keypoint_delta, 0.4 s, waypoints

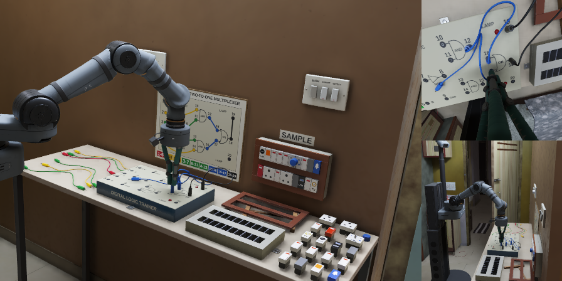R -88 590 1477, 1 100 0, 100 -1 -6, 5. Base. Camera 682, 2 28 96, 100 -7 0

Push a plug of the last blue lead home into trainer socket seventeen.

R501526500503500500493500500 B500500500
